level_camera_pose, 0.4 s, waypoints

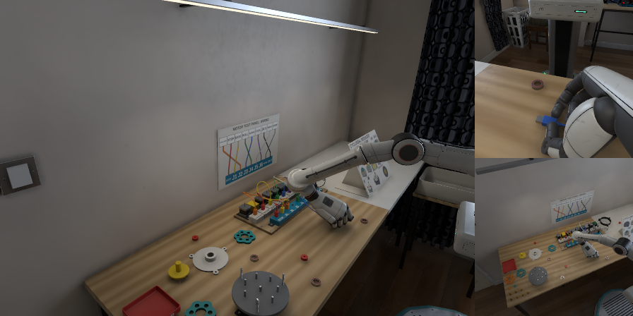R 460 710 1122, 36 84 41, 75 0 -66, 0, tips 24 50 154, 26 82 156, 9 62 98, -14 57 88, -30 57 79. Base. Camera 717, 0 35 94, 100 -1 0
R615678531536584541575500434000t500500500i500500500m500500500r500500500l500500500 B500500500

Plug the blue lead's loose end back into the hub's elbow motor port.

R615672531536584541575500434000t501505498i501495498m500500493r500502494l500502495
